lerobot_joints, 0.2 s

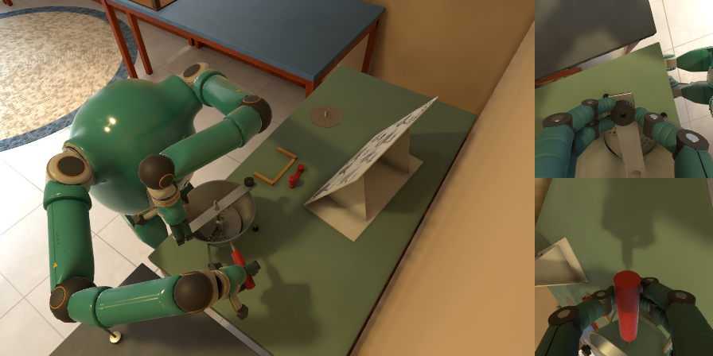R joints 86 55 -37 81 105 -88 154, 567 -113 131, -2 60 -80, -33 -76 -56, 8, tips 0 -11 145, 12 10 146, -12 18 146. L joints 128 18 -66 83 -74 99 -104, 367 -146 172, -1 -1 -100, -94 33 1, 19, tips 0 19 145, 12 -17 146, -12 -16 146. Torso joints 427. Base. Camera 850 -355 967, -41 47 -78, 77 64 -2
{"right_j1.pos": 86.4, "right_j2.pos": 54.8, "right_j3.pos": -37.1, "right_j4.pos": 81.5, "right_j5.pos": 105.2, "right_j6.pos": -88.1, "right_j7.pos": 153.7, "right_grip.pos": 6, "right_thumb_x.pos": 0.0, "right_thumb_y.pos": -10.7, "right_thumb_z.pos": 144.8, "right_index_x.pos": 11.5, "right_index_y.pos": 10.4, "right_index_z.pos": 146.5, "right_middle_x.pos": -11.5, "right_middle_y.pos": 17.9, "right_middle_z.pos": 146.5, "left_j1.pos": 127.5, "left_j2.pos": 17.9, "left_j3.pos": -65.9, "left_j4.pos": 83.1, "left_j5.pos": -74.5, "left_j6.pos": 98.8, "left_j7.pos": -104.0, "left_grip.pos": 15, "left_thumb_x.pos": 0.0, "left_thumb_y.pos": 19.2, "left_thumb_z.pos": 145.3, "left_index_x.pos": 11.5, "left_index_y.pos": -17.4, "left_index_z.pos": 145.9, "left_middle_x.pos": -11.5, "left_middle_y.pos": -16.5, "left_middle_z.pos": 145.7, "t1.pos": 426.6, "forward.pos": 0.0, "left.pos": 0.0, "turn_left.pos": 0.0}

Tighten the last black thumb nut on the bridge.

{"right_j1.pos": 86.5, "right_j2.pos": 54.8, "right_j3.pos": -37.1, "right_j4.pos": 81.5, "right_j5.pos": 105.3, "right_j6.pos": -88.2, "right_j7.pos": 153.9, "right_grip.pos": 0, "right_thumb_x.pos": 0.0, "right_thumb_y.pos": -8.5, "right_thumb_z.pos": 144.0, "right_index_x.pos": 11.5, "right_index_y.pos": 6.8, "right_index_z.pos": 145.0, "right_middle_x.pos": -11.5, "right_middle_y.pos": 12.9, "right_middle_z.pos": 144.9, "left_j1.pos": 125.9, "left_j2.pos": 17.4, "left_j3.pos": -63.8, "left_j4.pos": 83.4, "left_j5.pos": -76.7, "left_j6.pos": 100.4, "left_j7.pos": -129.4, "left_grip.pos": 4, "left_thumb_x.pos": 0.0, "left_thumb_y.pos": 13.7, "left_thumb_z.pos": 143.3, "left_index_x.pos": 11.5, "left_index_y.pos": -14.9, "left_index_z.pos": 144.9, "left_middle_x.pos": -11.5, "left_middle_y.pos": -14.5, "left_middle_z.pos": 144.7, "t1.pos": 426.7, "forward.pos": 0.0, "left.pos": 0.2, "turn_left.pos": 0.0}
